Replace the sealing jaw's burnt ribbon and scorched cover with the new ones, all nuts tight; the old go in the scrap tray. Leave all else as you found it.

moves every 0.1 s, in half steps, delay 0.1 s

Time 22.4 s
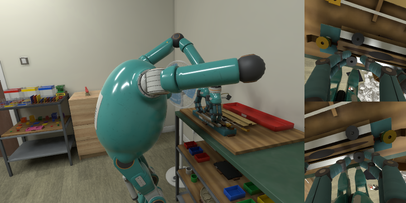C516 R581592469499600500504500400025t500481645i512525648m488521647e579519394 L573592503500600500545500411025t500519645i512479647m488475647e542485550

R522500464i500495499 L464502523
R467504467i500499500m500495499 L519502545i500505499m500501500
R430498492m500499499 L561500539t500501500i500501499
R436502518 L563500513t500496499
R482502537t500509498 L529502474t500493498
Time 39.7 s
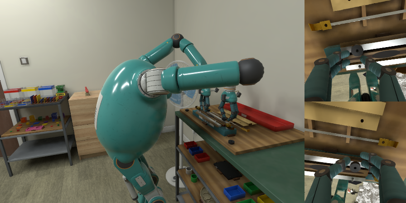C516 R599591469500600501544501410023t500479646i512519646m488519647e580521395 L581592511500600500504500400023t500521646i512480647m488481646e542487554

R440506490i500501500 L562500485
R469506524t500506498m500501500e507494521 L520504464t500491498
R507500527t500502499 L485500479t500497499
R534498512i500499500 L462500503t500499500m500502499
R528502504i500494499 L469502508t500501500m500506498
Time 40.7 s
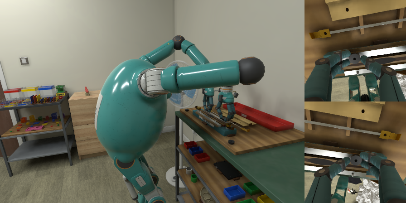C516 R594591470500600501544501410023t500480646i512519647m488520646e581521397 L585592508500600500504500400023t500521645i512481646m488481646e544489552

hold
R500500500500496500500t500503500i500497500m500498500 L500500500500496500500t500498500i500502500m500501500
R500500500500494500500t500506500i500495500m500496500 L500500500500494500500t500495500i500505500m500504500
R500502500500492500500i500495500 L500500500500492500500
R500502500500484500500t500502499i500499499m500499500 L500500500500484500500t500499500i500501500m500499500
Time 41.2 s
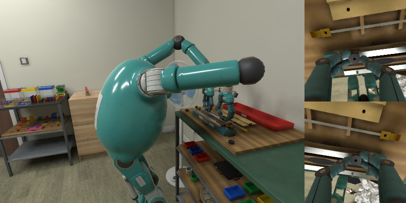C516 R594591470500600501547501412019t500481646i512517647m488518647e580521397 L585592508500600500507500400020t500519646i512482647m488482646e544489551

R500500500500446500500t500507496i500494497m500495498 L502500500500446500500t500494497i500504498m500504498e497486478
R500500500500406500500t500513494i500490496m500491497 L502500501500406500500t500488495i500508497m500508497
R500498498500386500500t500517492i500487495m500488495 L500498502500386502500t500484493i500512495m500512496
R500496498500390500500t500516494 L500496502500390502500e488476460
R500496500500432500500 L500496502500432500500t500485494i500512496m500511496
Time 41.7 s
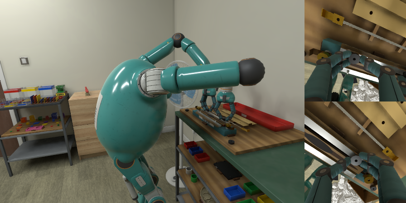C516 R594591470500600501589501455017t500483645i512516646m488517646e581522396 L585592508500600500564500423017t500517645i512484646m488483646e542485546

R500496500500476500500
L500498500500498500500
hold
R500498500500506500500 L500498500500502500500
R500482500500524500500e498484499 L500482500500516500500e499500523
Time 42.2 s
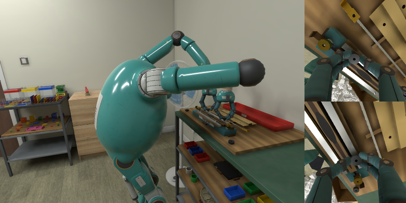C516 R594590470500600501599500484016t500483645i512516646m488516646e581522396 L586591508500600500584500445017t500517645i512484646m488483646e541483542

R503468495500546500500e495474495 L499466506500532500500e495498540
R513476468500556500500 L494474534500538500500e491498556
R524492437500556500500 L489492566500540500500e486498567
R533498416500556500500 L488500587500540500500
R537502407500556502500 L487502600500540500500e475510593
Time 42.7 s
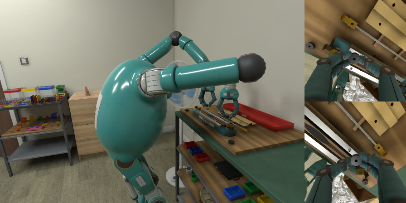C516 R597585463500600501585500447016t500483645i512516646m488516646e577518390 L584586516500600500566500425017t500517645i512484646m488483646e539482554

R538502402500556500500 L486502604500538500500e471522602
R536504405498556500500 L487502600500538500500e465526601
R533520416498556500500 L489518589502538500500e472540589
R527542432500556500500 L491542572502538500500e485540563
R513566462500554500500 L493568541500538502500e507542529
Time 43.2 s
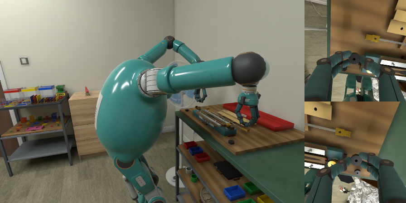C516 R607589436500600501540501409016t500484645i512516646m488517646e566518373 L580590544500600500531500405017t500517645i512484646m488483646e531491583

R509562487500552498500 L501562512500538500500
R500556500498538500500 L498556500502528501500
R500528502500524498500 L503526497500516498500
R498514500 L500512500
R498504500500502500500 L498506500
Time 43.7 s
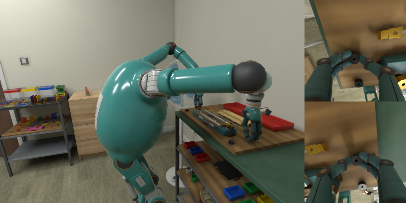C516 R609602432500600501505501400016t500484645i512516646m488517646e567523373 L580603548500600500505500400017t500517645i512484646m488483646e534498584

hold
hold
Rt500511496i500490497m500491497 L500498500t500489496i500509496m500509497
Rt500504499i500497499m500497499 Lt500496499i500503499m500503499
R500498500t500499500i500501500m500501500 Lt500501500i500499500m500499500
Rt500498500i500502500m500502500 L502498500t500502500i500498500m500498500
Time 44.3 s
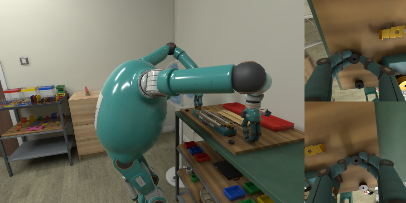C516 R609602433500600501505501400017t500483646i512517647m488517646e567523373 L580603548500600500506500400018t500518645i512483646m488482646e534498584

R500498500t500497500i500503500m500503500 L502496500t500503500i500497500m500497500
R500494500t500496500i500504500m500504500 L500494500t500504500i500496500m500496500
R500476500500504500500t500490500i500511500m500511500 L498478500500504500500t500509500i500490500m500490500
R500458500500508500500i500509500m500508500 L500458500500508500500m500493500
R498440500500512500500e491472498 L500440498500512500500i500494500
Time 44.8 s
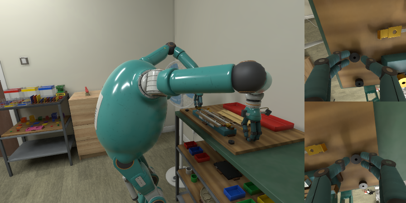C516 R609600433500600501504501400028t500477646i512522647m488522646e567522373 L580601548500600500504500400028t500523645i512478646m488477646e533497584

R494434508500516500500i500502500e492468500 L496434491500516500500
R473450531500518500500 L490452459500518500500t500501500
R450478557500518502500 L481480424500520502500
R442494568500520500500 L479494413502520501500
R444500565500520500500 L480498416500518500500
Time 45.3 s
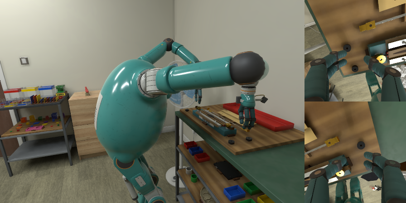C516 R601586441500600501487501401040t500471646i512528647m488528646e567516375 L577587536500600500487500401039t500529645i512472646m488473646e532489579

R455502552500518500500 L484502434500518500500e519490460
R470502536500518500500 L489502453500518500500
R484502518 L494502477
R495502505500504502500 L498502492498504500500
hold
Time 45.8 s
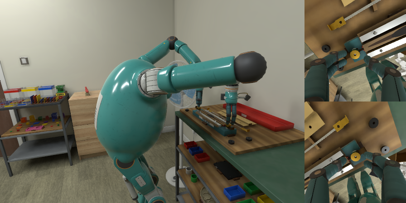C516 R592587451501600501474501404040t500471646i512528647m488528646e571516380 L574588523500600501474501403039t500529645i512472646m488473646e536488572

hold
R500508500500496500500t500505500i500496500m500496500 L500510502500496500500t500496500i500504500m500503500
R500518500500492500500i500495500 L500518502500492500500t500495500i500505500m500504500
R500522500500492500500t500505500i500495500m500496500 L500522500500492500500
R500520500500492500500t500505500i500495500m500496500 L500520500500492500500t500496500i500505500m500504500
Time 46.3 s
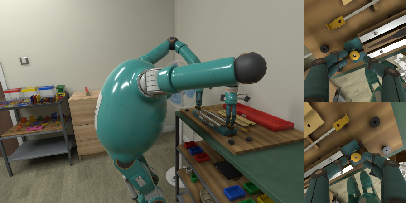C516 R592589452500600501476501403035t500474646i512525647m488525646e571517380 L574590523500600500476500403035t500526645i512475646m488475646e536489572

R500514500500492500500t500505500i500495500m500496500 L500514500500492500500t500496500i500505500m500504500
R500510500500492500500t500505500i500495500m500496500 L500508500500492500500t500496500i500505500m500503501
R500504500500492500500t500505500i500495500m500496500 L500504500500492500500t500496500i500505500m500503501
R500502500500492500500t500505500i500495500m500496500 L500502502500492500500t500496500i500505500m500503500
R500500500500492500500t500503500i500501500m500496500 L500502500500492500500t500496500i500502500m500504500
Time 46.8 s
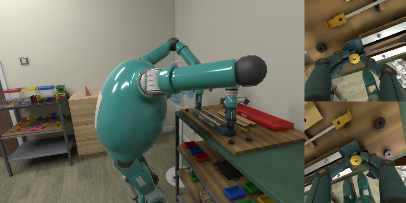C516 R592592452500600501484501401021t500481646i512518647m488520646e572519380 L574593523500600500484500401021t500520645i512482647m488481646e538490571

R500500500500486500500t500500499i500501500m500496501 L500500500500486500500t500501500i500499500m500504500
R500500498500448500500t500506498i500495498m500497499 L500500500500448500500t500501500m500504500e499484486
R500500498500408500500t500515494i500487496m500491497e500498498 L502500500500408500500t500491497i500508498m500506498
R500500500502392500500t500517494i500487496m500491496 L502500500500392500500t500480492i500516494m500511495
R500500500502388500500t500519492i500487495m500489495 L502500500500388500500t500482493i500514496m500510496e496472466
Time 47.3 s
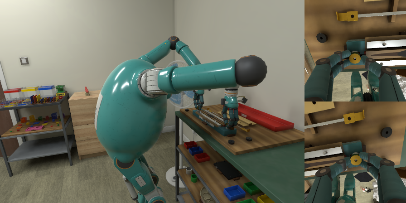C516 R592592452500600501523501403017t500482646i512517646m488517646e572519380 L574593523500600500524500403020t500520646i512482647m488484647e538488568

R500500498500386500500t500519491i500486495m500488495 L502498501500386500500t500482493i500514495m500510496
R500500498500386500500t500520491m500487495 L500500502500388500500t500481492i500515495m500511496
R500500498500388500500t500523489i500484494m500485494e497496497 L500500502500388500500t500480491i500516494m500512495
R501500498500388500500t500525487i500482492m500483493 L500500502500386502500t500478490i500518493m500514494
R502500500500390500500t500526487i500481492 L499500502500390502500t500481491i500516494m500512495
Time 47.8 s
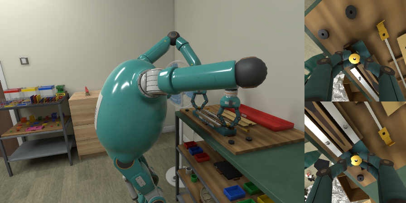C516 R591592451500600501599500484015t500484645i512516646m488516646e571519380 L575593523500600499599500485017t500518645i512483647m488485646e536479556

R502500500500394500500 L499500502500396500500e494484468
R502498500500432500500 L499500502500434500500t500478490i500518493m500514495
L499498502500474500500t500479490m500513495
hold
L498500500t500476488i500520491m500516493
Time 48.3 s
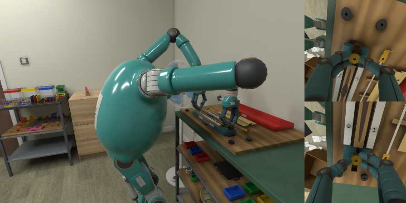C516 R591592451500600501590500544015t500484645i512516646m488516646e571520379 L575593523501600499589500545017t500517645i512483647m488485646e535477552

R504500499t500521490i500484494m500486494 L496500501t500480490i500517493m500514494
R519500493t500508497i500494498m500494498 L481500507t500492497i500507498m500505498e494498518
R534498486500500498500t500499500i500501500m500501500 L466498514t500501500i500499500m500499500e489496530
R517498477t500499500i500503500m500504501 L483500523t500500499i500496501m500497501e494508545
R481500480m500505501 L519502520t500497499e508530551
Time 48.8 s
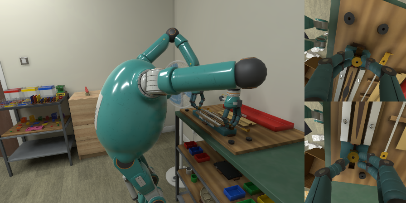C516 R594592448500600501589499545018t500480646i512516646m488515645e570520378 L572593526501600499589500545018t500520645i512485646m488485646e534477557

R457502517t500501499i500502500 L545500483e524544531
R457502558i500496499 L546500443m500504499e536546495
R488502561500500502500i500490498 L514498441m500509497
R522504538i500496499m500491498 L478498462i500508498
R542502486t500499500i500499500 L456500513i500504499m500501500
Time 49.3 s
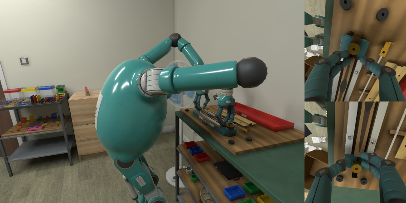C516 R590592457501600501590499544020t500482645i512518646m488520646e574520383 L577593518500600500589500545021t500519645i512479647m488483646e539484559

R537498442i500501500m500499500 L460498555t500501500m500499500e473494558
R511498434m500501501 L489500563m500498501e483512564
R480500462 L520504538t500491498e500522535
R456500515e501492504 L546498485
R457502558t500501500e530502540 L543502442t500498500
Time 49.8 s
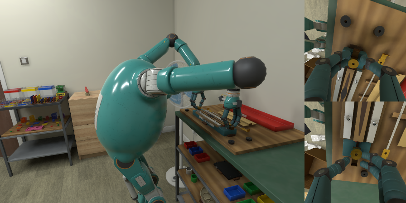C516 R590592449501600502590498544026t500480645i512526647m488519647e570519377 L575593525500600499589501545025t500519645i512481647m488474648e537485566

R488502561i500491499e535506551 L514500439t500501500m500509498
R522504538i500496500m500492498 L478498462t500501500i500508498m500504499
R542496488i500499500m500495499 L456496515m500501500
R537502442m500499500 L457502558
R511500436t500501500i500501500 L489502563i500500499m500499500
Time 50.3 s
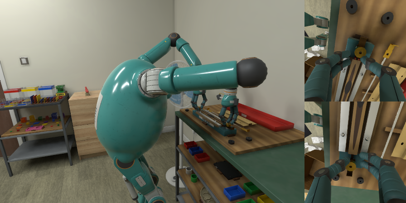C516 R594592452499600501590500544029t500472647i512518646m488518646e572520381 L572592523502600499590499544029t500528647i512481647m488482646e536483565

R480500460t500508498 L522504538t500491498i500499500
R456500515t500504499 L546500485i500499500
R457502558 L543500442t500499500
R488502561i500491498e535504551 L512500439m500509498
R522502538i500496499m500491498 L478498462i500508498m500504499
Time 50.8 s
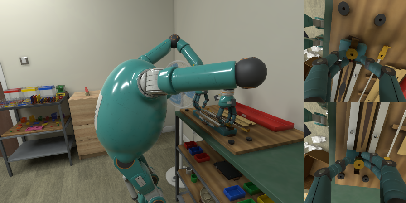C516 R589592456501600501590499544024t500480645i512520647m488523648e574520383 L578593519500600500589500545024t500520645i512477647m488480646e539486561

R542498488i500499500 L456500513i500505499m500501500
R538498443t500499500m500499499 L458500558i500502500
R511500436t500501500 L489500563
R480500462t500509498m500501500 L521504536t500491498
R456500515 L546502487
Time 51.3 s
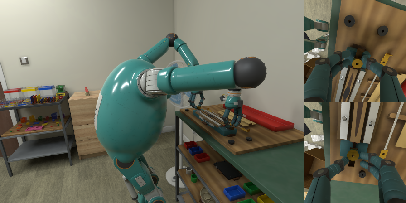C516 R594592448500600501590499544025t500478646i512520647m488519646e570520378 L572592527501600499589500545024t500522646i512481646m488481646e535483567

R457502558t500501500 L544500444
R488502561i500491498e535504551 L514500439t500501500m500508499
R524502537i500496499m500491498 L478500462t500501500i500508498
R542498488i500499500m500495499 L456500513m500501500e479474507
R537500442m500498500 L458498558
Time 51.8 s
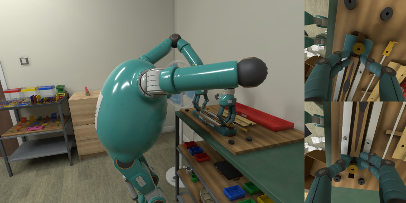C516 R592592457500600501590499544022t500480646i512518647m488520646e575520384 L574593517500600500590500545022t500520645i512481647m488482647e539485561

R509500436 L489500563
R480498462t500509498 L522502538t500491498
R458502514 L544502487t500494499
R457502558t500501500e528500540 L544500444t500498500
R488502561i500492498 L514500439m500508498
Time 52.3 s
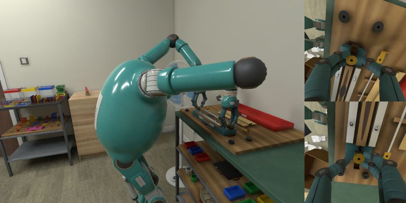C516 R590591451501600501590498544026t500481645i512524648m488523648e570520377 L576593524499600500589501545026t500519645i512477647m488476648e536485567

R522502538t500499500 L480498460t500501500
R542500486i500499500m500496499 L456502513
R539498441 L458498558i500501500m500500501
R511500436 L489500564m500499500
R477500464t500509498m500501500 L522504538t500491498
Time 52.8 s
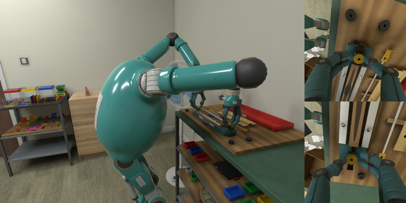C516 R595591449500600501590499544028t500474647i512519647m488519647e572520380 L571592525501600499589499545028t500526647i512481646m488481647e536482565

R456500515t500504499 L546500487
R458500558t500501500e528500540 L543498442t500499500m500503499
R490502558i500492498m500499500 L512500439m500509498
R523504536i500497499m500491498 L478500462i500509498m500504499
R542500488m500495499 L456500513i500504499m500501500
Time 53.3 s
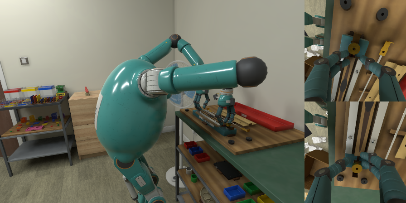C516 R591592457500600501590499544023t500480646i512519647m488520647e575521384 L576592517500600500589500545022t500520645i512480647m488481646e539485560

R540498443m500499500 L458498558i500501500
R510500438 L490500562
R480502462t500509498 L518506539t500492498
R475502500 L527502502t500496499
R490502525t500501500 L510500475t500499500
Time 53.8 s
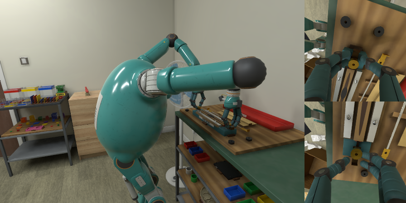C516 R592591447501600502590498544025t500480646i512524648m488519647e569520376 L574592527500600499589500545025t500521646i512481647m488476647e535484568

R497502523 L502502475m500506499
Ri500496499 Lm500505499
Ri500499500 Lm500502500
hold
Rt500504500i500496500m500496500 Lt500496500i500504500m500503500
R500500500500496500500t500506500i500494500m500494500 L500500500500498500500t500494500i500505500m500505500
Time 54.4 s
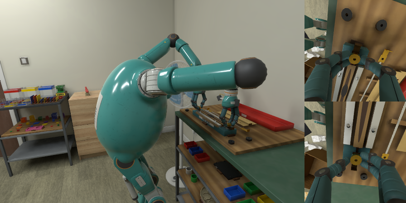C516 R592592451500600501590499544023t500480646i512519647m488519647e571520379 L574592524500600499589500545022t500520646i512481647m488482647e537484566

R500500500500494500500t500501500i500497500 L500500500500494500500t500499500i500505500
R500502500500492500500t500504498i500497499m500498499 L500500500500492500500t500496498i500503499m500502499
R500502500500488500500t500510496i500492497m500494497 L500500500500488500500t500490495i500507497m500506497
R500502500500466500500t500517493i500488495m500490495e500494502 L500500500500450502500t500483493i500511496m500510496e498484476
R500500500500438500500t500518492i500487494m500488495 L500500502500408502500t500483493i500512495m500512496
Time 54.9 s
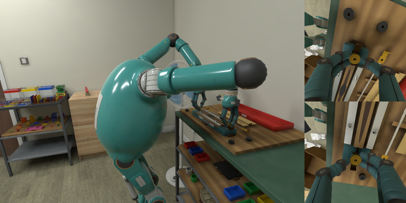C516 R592592451501600501586499550019t500481646i512518647m488516647e571521379 L574592524501600499586500550019t500519646i512483647m488483647e536484565

R500496500500422500500i500487495 L500496500500388500500i500513495
R500494500500424500500t500517493 L498494500500388500500m500512496
R500496500500452500500i500486495 L498496500500428500500
R500498500500482500500 L500498500500474500500
hold
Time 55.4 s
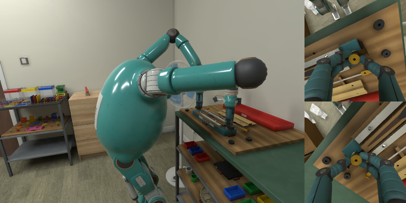C516 R592591451500600501543498590017t500483645i512517647m488515646e571520379 L574592524500600500516500599017t500517645i512483647m488484646e535477555

hold
R500480500500518500500 L498480499500550500500e499522556
R501464496500538500500 L499464504500596500500e493530588
R506472476500544500500 L495472530500612498500
R512492450500544500500 L486492553500614500500
